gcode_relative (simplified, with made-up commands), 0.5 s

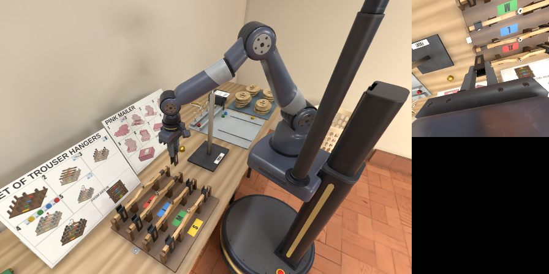R 352 424 216, 0 0 -100, -27 96 0, 23. Base. Camera -172 795 776, 55 -58 -60, -71 -70 4

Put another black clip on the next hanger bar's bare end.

G91 G1 X-13.6 Y12.3 Z-43.4 A0.0 B0.0 C0.0 S0.0
